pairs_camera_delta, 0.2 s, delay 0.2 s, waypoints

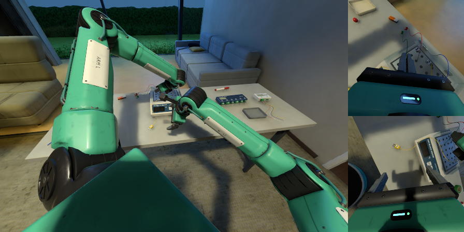R -18 3 577, -40 28 87, 8 -94 34, 110. L -112 -169 770, -67 15 73, 58 -51 64, 3. Camera 514, 0 -74 -67

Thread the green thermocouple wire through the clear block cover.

R: position x=+0 y=+0 z=+0 rotation rx=+0.0 ry=-0.2 rz=+0.4 | L: position x=+0 y=+0 z=+0 rotation rx=-0.3 ry=+0.3 rz=-0.1 grip=+12
